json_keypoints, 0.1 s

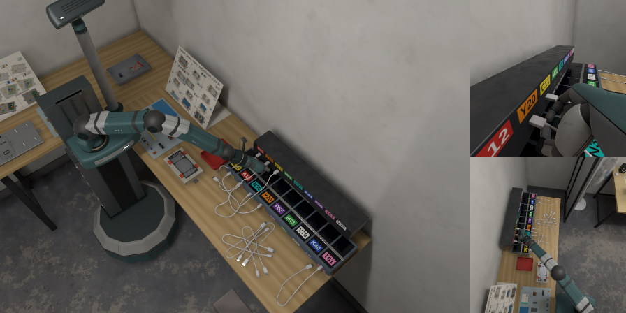R 617 600 116, -4 66 -75, 100 6 0, 3, tips 16 33 107, 18 58 108, 7 45 63. Base. Camera 1367 -137 1703, -46 34 -82, 63 78 -3
{"arm": {"points": [621.9, 520.2, 205.7, 605.6, 599.3, 116.2, 629.0, 600.7, 116.2], "thumb": [15.6, 33.1, 106.9], "index": [18.4, 58.3, 108.4], "middle": [6.5, 44.6, 62.8]}, "base": [0.0, 0.0, 0.000]}

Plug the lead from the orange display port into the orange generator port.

{"arm": {"points": [620.9, 524.4, 205.7, 606.6, 603.4, 116.0, 626.6, 604.6, 116.1], "thumb": [16.6, 37.1, 104.9], "index": [19.4, 54.3, 106.4], "middle": [6.5, 44.6, 62.7]}, "base": [0.0, 0.0, 0.001]}
